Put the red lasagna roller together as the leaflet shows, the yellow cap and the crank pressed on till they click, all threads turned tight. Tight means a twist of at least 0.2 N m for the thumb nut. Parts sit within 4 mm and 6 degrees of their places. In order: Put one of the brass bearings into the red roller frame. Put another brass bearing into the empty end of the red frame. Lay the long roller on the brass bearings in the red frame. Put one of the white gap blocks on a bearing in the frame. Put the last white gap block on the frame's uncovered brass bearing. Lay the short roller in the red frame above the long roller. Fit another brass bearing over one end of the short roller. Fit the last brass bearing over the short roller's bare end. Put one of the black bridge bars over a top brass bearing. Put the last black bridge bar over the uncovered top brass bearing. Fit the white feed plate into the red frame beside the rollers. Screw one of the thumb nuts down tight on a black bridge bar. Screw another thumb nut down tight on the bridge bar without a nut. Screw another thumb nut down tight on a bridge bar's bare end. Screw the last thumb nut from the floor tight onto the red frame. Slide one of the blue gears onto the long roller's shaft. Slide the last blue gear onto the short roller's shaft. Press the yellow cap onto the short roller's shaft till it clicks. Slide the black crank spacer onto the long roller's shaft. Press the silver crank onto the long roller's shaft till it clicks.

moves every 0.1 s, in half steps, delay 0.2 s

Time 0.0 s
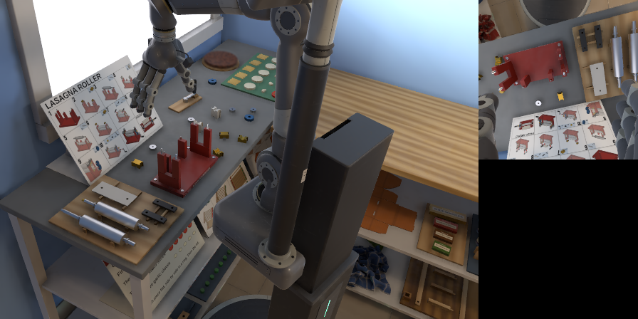C538 R457667533500600500432500427152t500408676i530590678m500590678r470590678e535580476

hold
Ri500503499r500503499
Ri500513494r500513494
Ri500520490r500520490
Ri500528483r500528483
Ri500521485r500521485
Ri500511491r500511491
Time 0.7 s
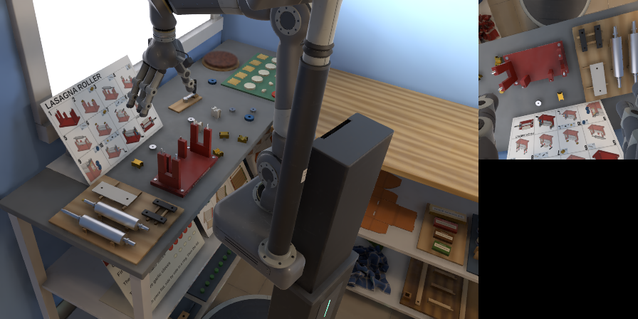C538 R457667533500600500432500427152t500407676i530611668m500590678r470611668e535580476

Ri500505496r500505496
Ri500503497r500503497
Rt500501500i500507494m500499500r500507494
R498500502500506500500t500509500m500491500
R496502501500514500500t500512500m500488500
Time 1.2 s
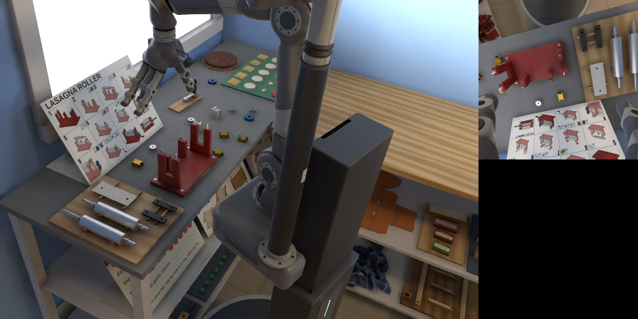C538 R457667533500600500432500427152t500408676i530619662m500590678r470619662e535580476

R491502502500522500500t500511499m500489499
R489502504500530500500t500509499m500490499
R487504505500538500500t500507500m500489500
R484504507500546500500t500507500m500488500
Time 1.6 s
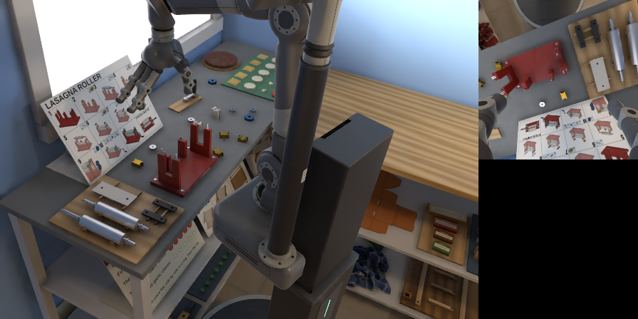C538 R455667534500600500421500439131t500421676i530625657m500575678r470625657e534580477

R480504506500552500500t500507500m500488500
R478504508500558500500t500507500m500488500
R478506508500564500500t500508500m500488500
R478506508502566500500t500508499m500488500
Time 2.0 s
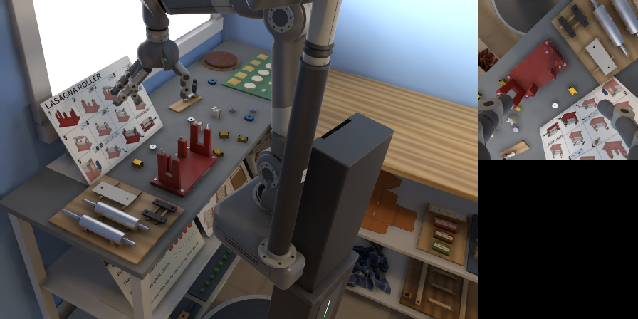C538 R451668535501600500403500476108t500429676i530625657m500560678r470625657e530580480

R478506508502564502500t500509500m500489500
R478504508500564502500t500509500m500495500
R478504509500564500500t500510500m500496500
R476506509500564500500t500510500
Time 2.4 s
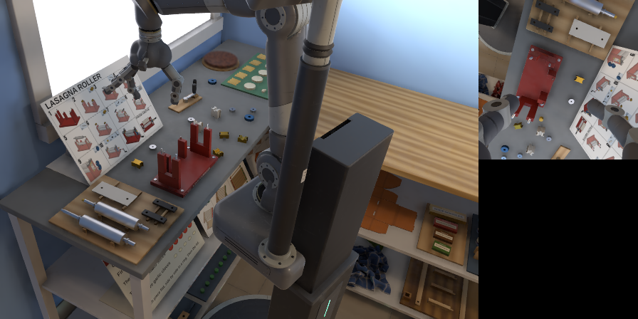C538 R446670537500600500404500526086t500438676i530625657m500548678r470625657e527581484

R478506508500564502500t500510500
R478506508502566502500t500498500m500498500
R478504508502566500500t500508499i500498502m500484497r500498502
R476506507500564500500t500504500i500499500m500499500r500499500
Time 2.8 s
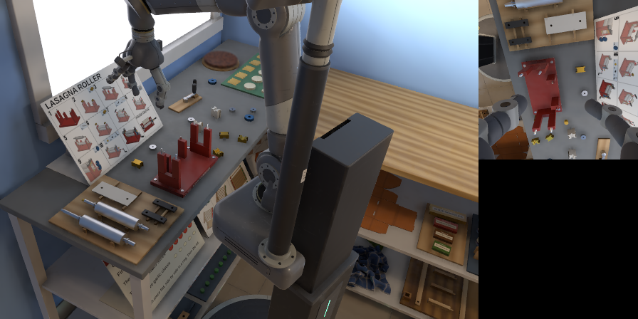C538 R441671539500600500429500570075t500447676i530625657m500546678r470625657e523582487

R476506509500564500500m500504501
R479506510500564500500t500502500i500502498r500502498
R480504508502560502500i500503497r500503497
R480504506502552502500i500503497m500501500r500503497
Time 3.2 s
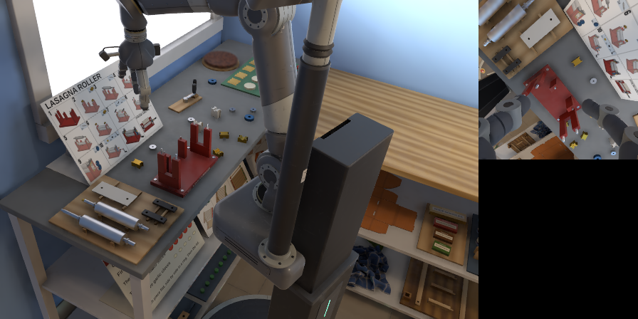C538 R435672541501600500472500596070t500451676i530620661m500545678r470620661e518584490

R485504505500544500500i500505496r500505496
R487504503500536500500i500503497r500503497
R489504504500528500500
R493504503500520500500i500505496r500505496
